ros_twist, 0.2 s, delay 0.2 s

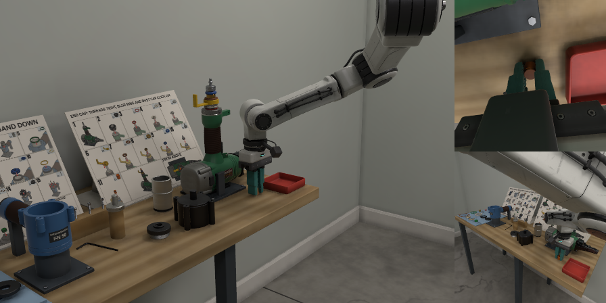R 802 16 17, 0 0 -100, 23 -97 0, 17. Camera -342 912 555, 79 -55 -28, -58 -81 -3

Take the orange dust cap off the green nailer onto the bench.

twist: {linear: {x: 0.000, y: 0.000, z: 0.000}, angular: {x: 0.00, y: 0.00, z: 0.00}}
gripper: {position: 0.032}
